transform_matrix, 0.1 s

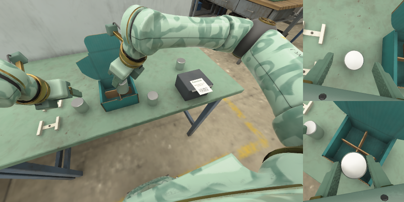R 509 -23 140, 38 35 -85, 66 -75 -1, 47. L 522 173 108, 53 -5 -85, -10 -100 0, 72. Base. Head -20 54. Camera 189 -25 422, 55 -20 -81, -34 -94 0
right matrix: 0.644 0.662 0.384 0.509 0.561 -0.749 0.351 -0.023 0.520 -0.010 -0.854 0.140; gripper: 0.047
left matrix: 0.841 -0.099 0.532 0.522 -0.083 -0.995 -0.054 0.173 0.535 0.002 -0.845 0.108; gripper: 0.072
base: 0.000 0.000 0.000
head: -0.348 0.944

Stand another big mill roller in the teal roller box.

right matrix: 0.643 0.661 0.386 0.519 0.560 -0.750 0.353 -0.025 0.523 -0.010 -0.852 0.141; gripper: 0.037
left matrix: 0.841 -0.099 0.532 0.522 -0.082 -0.995 -0.054 0.172 0.535 0.002 -0.845 0.100; gripper: 0.064
